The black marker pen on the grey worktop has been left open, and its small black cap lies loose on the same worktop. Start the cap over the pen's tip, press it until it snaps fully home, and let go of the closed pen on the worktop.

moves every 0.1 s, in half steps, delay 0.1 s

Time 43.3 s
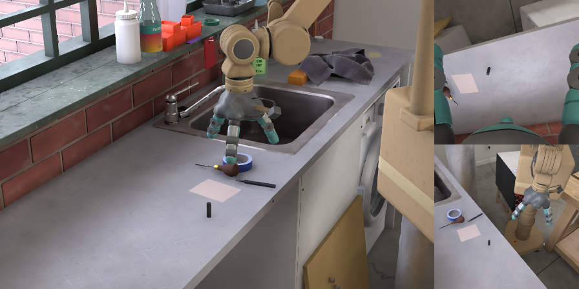C524 R509659612500600500404500472133t500420620i570540620m430540620e586541629

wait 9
R500500503500502500500
R496500522499512502500t500504500i497498500m503498500
R493500545499524502500t500507500i494496500m506496500
R489500573499538504500t500510500i491495500m509495500
R487502591499548504500t500511499i491495499m509495499
R490502601498554506500t500511499i491495499m509495499
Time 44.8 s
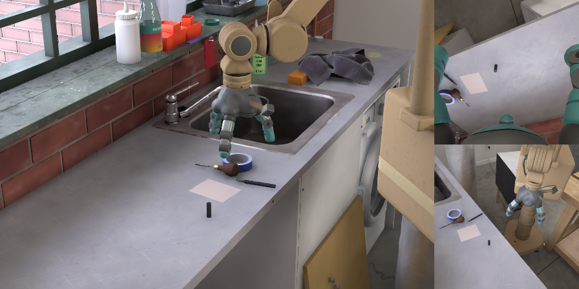C524 R507660620498600499401498487126t500426620i564537620m437537620e586540633

R493502603498558506500t500511499i491495499m509495499
R497502604498560506500t500511500i491495500m509495500
R499502603498560506500t500511500i490494500m510494500
R504502602498560506500t500512500i489494500m511494500
R508502600498562506500t500512499i490494500m510494500
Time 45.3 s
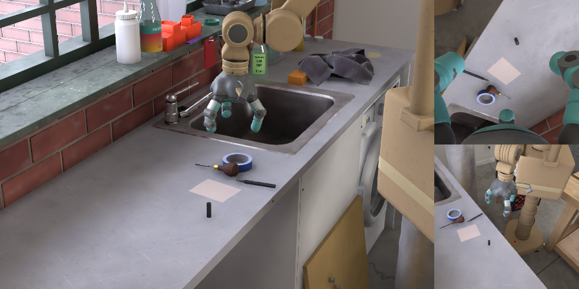C524 R506660647493600499408494539095t500443619i551529620m449529620e586540646

R511500597497562508500t500512496i490494497m510494497
R513500594497564508500t500512494i490494495m510494495
R518502590497564508500t500511492i490494493m510494493
R521502587495564509500t500511493i490494492m510494492
R522500583495566509500t500511496i490494494m510494494
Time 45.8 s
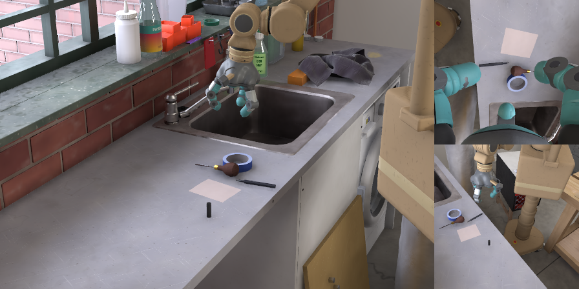C524 R509661673487599501445492583061t500460614i536521615m464521615e588539657

R523500578495568509500t500511498i490494496m510494496
R525502572494568511500t500503499i497498498m503498498
R524502570493568512500t500506496i492495495m508495495
R525500562493568512500t500502500i498499500m502499500
R523500556491568511500t500501500i499499500m502499500
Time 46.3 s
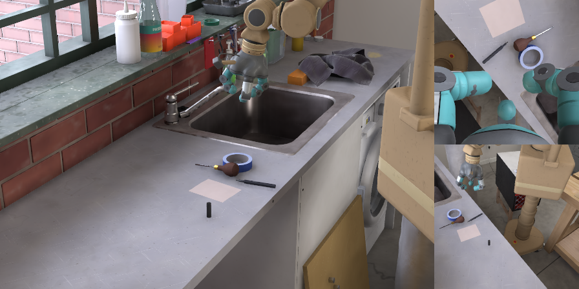C524 R515662693480598506505495600037t500472609i526515609m474515609e592538666

R520500546490568513500t500504498i495497497m505497497
R518500539489568514500t500500501i500500501m500500501
R517498531488568516500t500501500i499500500m501500500
R514498521487568517500t500504498i495497497m505497497
R508498509485568519500t500500501i500500501m500500501
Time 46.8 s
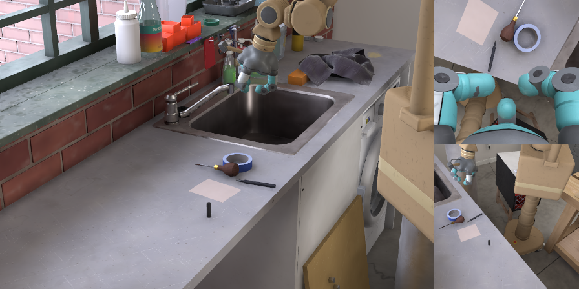C524 R520662705473596511562509578030t500475609i522513608m478513608e595537670

R504498501482566519500t500501500i498499500m502499500
R499498492484558518500t500498502i502501503m498501503
R495498486485550516500
R492498484487538513500
R494498485490526510500
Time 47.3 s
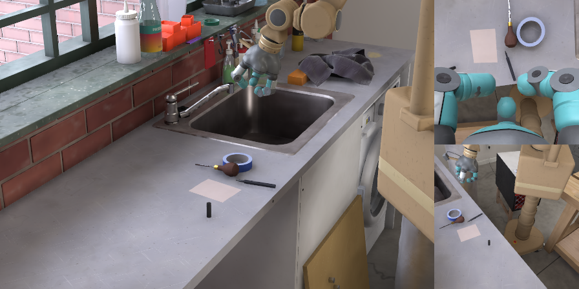C524 R520661705465592515590530531028t500476609i521512609m479512609e596536670

R497498490495514506500
hold
hold
R500500500
hold
R500504500
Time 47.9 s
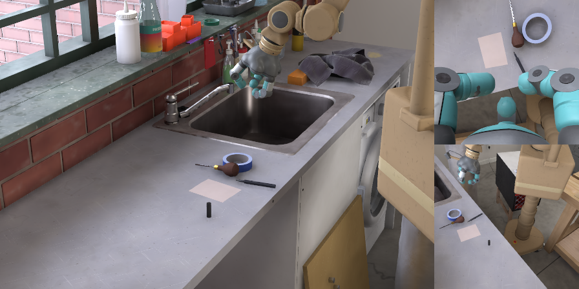C524 R519661703462591515592535518029t500475609i522513610m478512610e595536669

R500514500e500516500
R500526500e501528498
R500536500e503538500
R501542498e499542502
R501552498e495550504
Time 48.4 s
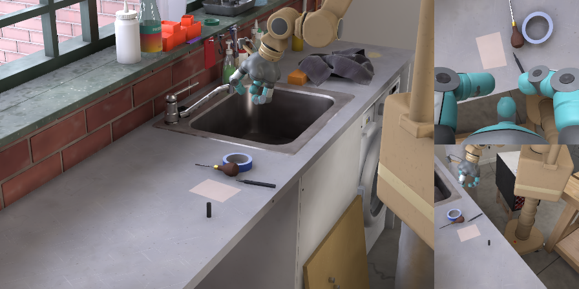C524 R519666703462591515592535519029t500475609i522513610m478512610e595541669

R500554500e493552502
R500550500e496550502
R502544501e500546500
R503542500e500544500
R501546498e499546502
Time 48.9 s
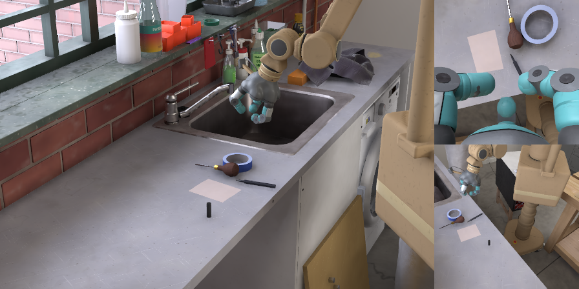C524 R519680703462591515592535519029t500475609i522513610m478512610e594554670

R500544500e499544502
R500542500e499544502
R500542500e500544500
R501544498e500544500
R500540500e500540500
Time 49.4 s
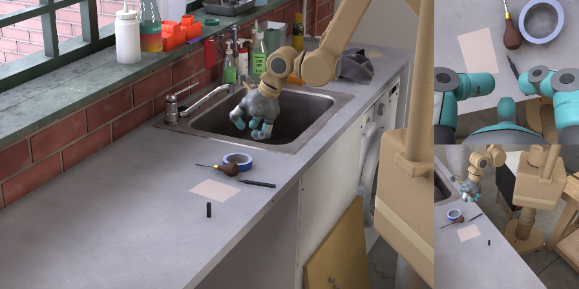C524 R519692703462591515592535519029t500475609i522513610m478512610e594566670

R500536500e500536500
R502534501e503536500
R500538500e503540500
R500540500e501542498
R500542500e500542500
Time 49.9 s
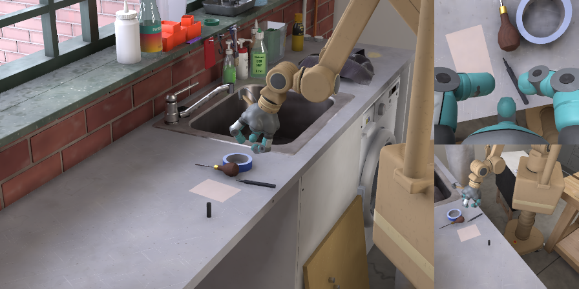C524 R519702703462591515592535519029t500475609i522513610m478512610e594576670

R501538498e501538498
R501534498e501536498
R500532500e507536498
R502526501e510530497
R502516501e507518498
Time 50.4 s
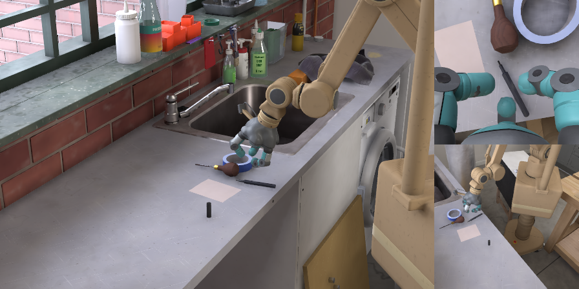C524 R519712703462591515592535519029t500475609i522513610m478512610e595586670

Re504508498
hold
hold
hold
hold
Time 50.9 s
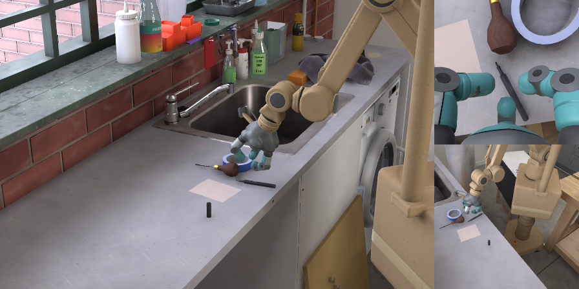C524 R519714703462591515592535519029t500475609i522513610m478512610e596589669

R499512492495500486500
R499524484490500474500
R497536478484500462500
R500542474482500455500
R500546477483500459500
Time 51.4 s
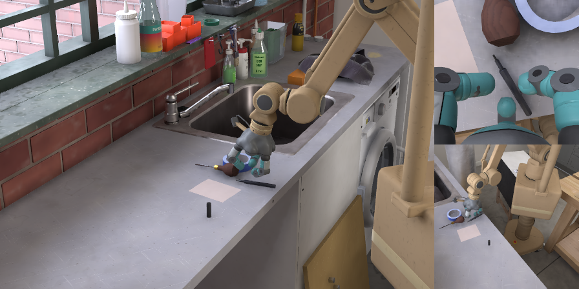C524 R519720700481598507597517516029t500475609i522513610m478513610e592592669

R499546482488500470500
R500536490493500482500
R501524496
R501512498
Rt500499501
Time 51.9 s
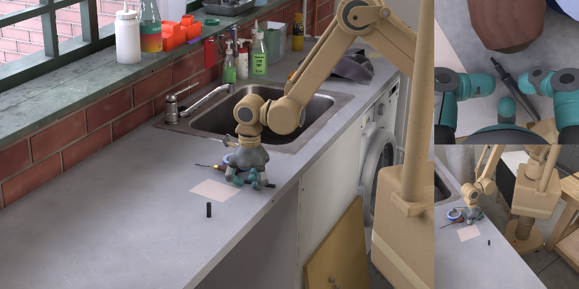C524 R519729696500600500599500516028t500476608i522513610m478512610e583602671

hold
Rt500498502
Rt500500502i499499500m501499500
Rt500503501i496497500m505497501
hold
R502506501t500503501i495497502m505497503
Rt500504501i495497503m505497502
Ri495497502m505497502
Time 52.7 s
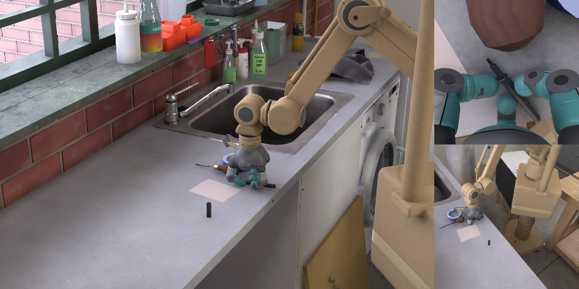C524 R519729696500600500599500516018t500480609i517510610m484509610e583603671

Rt500504501i500500501m500500501
Rt500505500
Rt500505500m498501500
Rt500505500
Rt500505500
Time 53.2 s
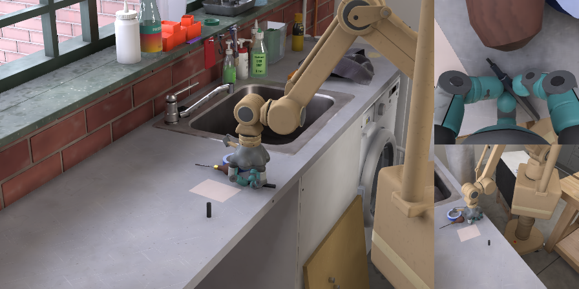C524 R519729696500600500599500516012t500486609i516509611m485509611e583602671

hold
Rt500504499
Rt500504499
hold
Rt500502499i499500500
Ri497498498m502499499
Rt500502498i496497497m503498498
hold
R500500500
R500492500
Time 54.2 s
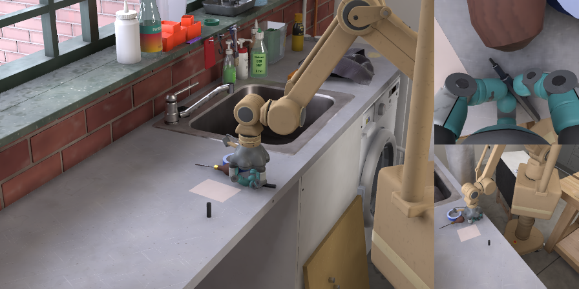C524 R519729696500600500599500516009t500489609i517510610m487508610e583603671

R502486501
R502480501
R500478500
R500478500
R500484500
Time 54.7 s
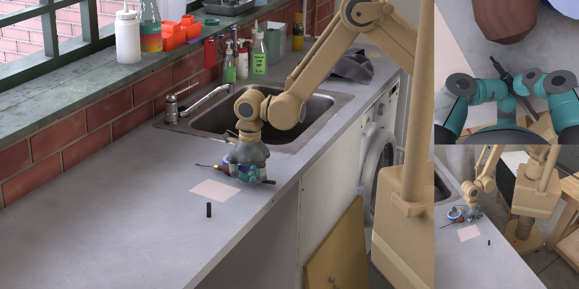C524 R519725696500600500599500516009t500490609i517510611m487507610e585600670

hold
hold
hold
R501484498492492507500
R501468498483482515500
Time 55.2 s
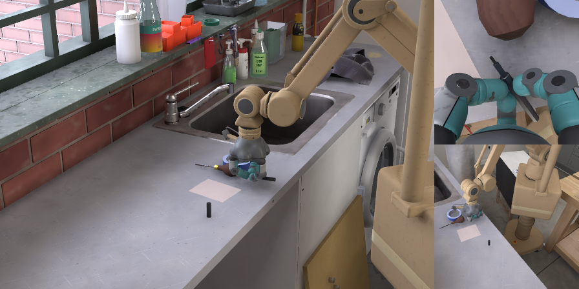C524 R519723696500600500599500516009t500490609i517510611m487507610e586599670

R503456500474472523500
R500452500467468530500
R500452500465464536500
R500458500465464541500
R501466498466464544500
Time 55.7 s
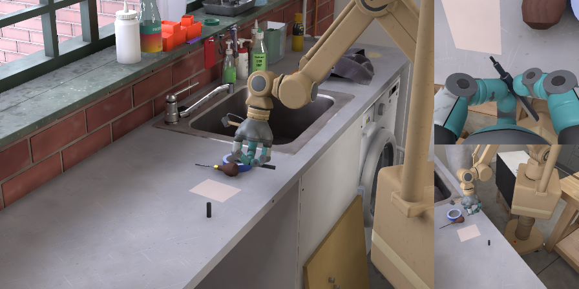C524 R519711696479594471587531538009t500490609i517510611m487507610e594592674

R501472498466466547500
R500480500468468551500
R500486500470472555500
R500492500471474556500
R500496500473476558500
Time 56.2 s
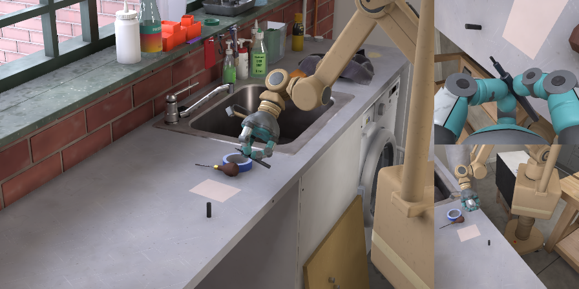C524 R519705695455566439550574544009t500490609i517510611m487507610e597596685

R501498498476476560500
R500498497481480561500
R500498497484484563500
R500500497488486564500
R500508500491490561500
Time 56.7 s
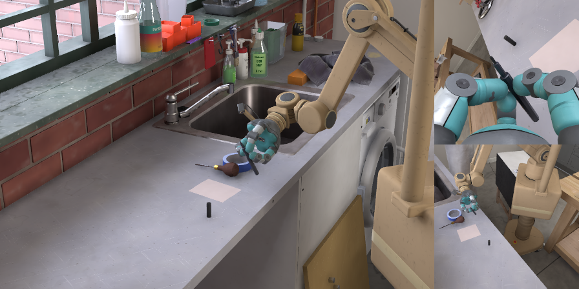C524 R519704695443525422495594534009t500490609i517510611m487507610e592612697

R501518498493494555500
R500532497497496540500
R500538497499498524500
R501532498499498512500
R500520500499500504500
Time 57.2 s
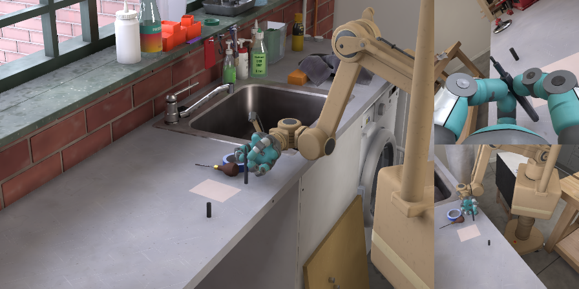C524 R518711694442500419459586530009t500490609i517510611m487507610e588630703

R500508500
hold
hold
hold
Rt500497500i498499498m498501500
Rt500489502i502501499m494503500
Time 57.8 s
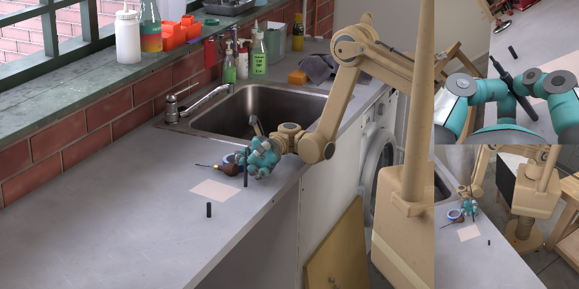C524 R518713695442499419458586529009t500490609i517510611m487507610e587633704

Rt500487501i505503499m492505500
Rt500487501i506503500m492505500
Rt500493500i505503500
Rm497502500
Ri501501500
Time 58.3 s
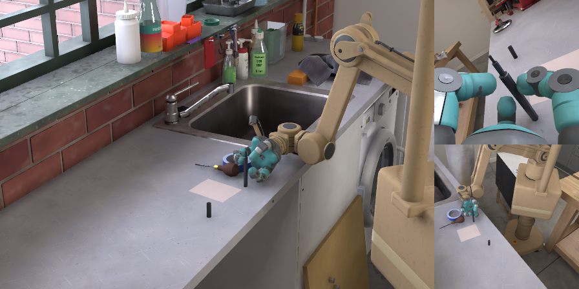C524 R518713695442499419458586529027t500476610i521512610m479512609e587633704

R502498501
R512496514
R522488530
R534464541504500501500
R537440537510502500500
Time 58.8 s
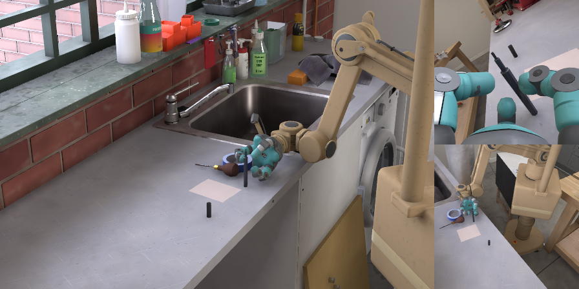C524 R521712698442500419458586529030t500475610i522513610m478513609e589632706

R525430497527506498500
R509436449545508497500
R499442423557508499500
R496450421560506501500
R492462425560500504500
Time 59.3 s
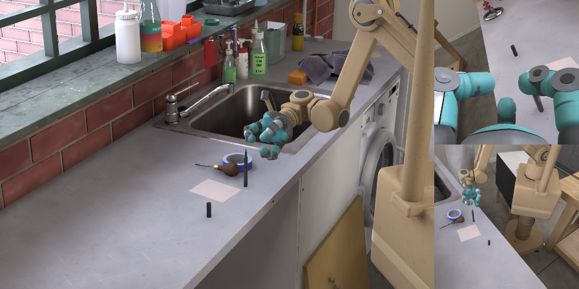C524 R525696693438524425462574555030t500475610i522513610m478513609e597605696

R486474431562494505500
R478486437564490506500
R473496444562486508500
R471506450562480508500
R467514454562476508500
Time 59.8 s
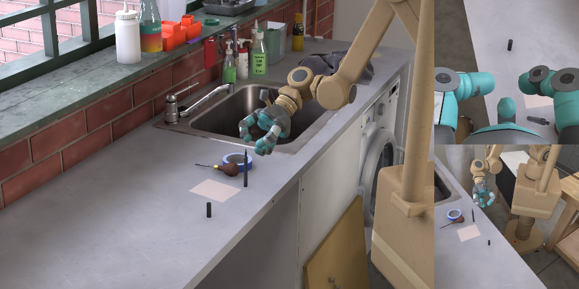C524 R521691676440558445454531583030t500475610i522513610m478513609e605583673

R466518459558472507500
R465522460556470506500
R465524463556468503500
R464526465556464500500
R463528466552462498500
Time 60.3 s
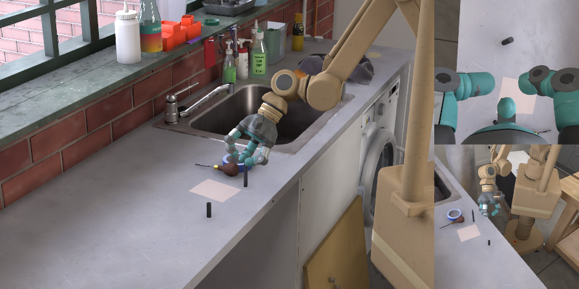C524 R512696665447579468432484572030t500475610i522513610m478513609e603581660

R462532468551460496500
R462534468551460494500
R462534468547460491500
R464532472540464491500
R469528478533470490500
